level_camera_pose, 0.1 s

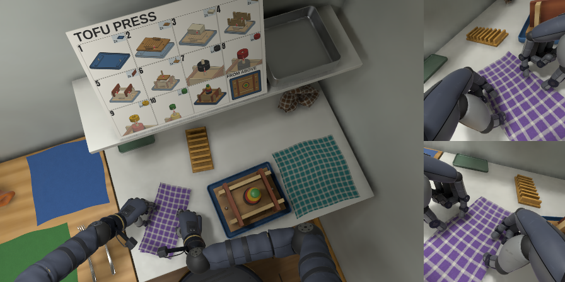R -108 1157 64, -36 93 5, 5 -4 100, 17, tips 15 24 124, 15 69 125, 6 43 74, -10 40 66, -21 39 60. L -201 1156 86, 33 93 -12, -42 3 -91, 17, tips 15 -25 124, 15 -69 126, 6 -44 74, -10 -40 66, -21 -39 60. Base. Camera 1180, 1 96 30, 100 -1 0
R473789266464593505505496600017t500500500i500500500m500500500r500500500l500500500 L450789271533593488458503409017t500500500i500500500m500500500r500500500l500500500 B500500500

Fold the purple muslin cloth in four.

R473790266464593505505496600017 L450790271534593488459503409017i500500499
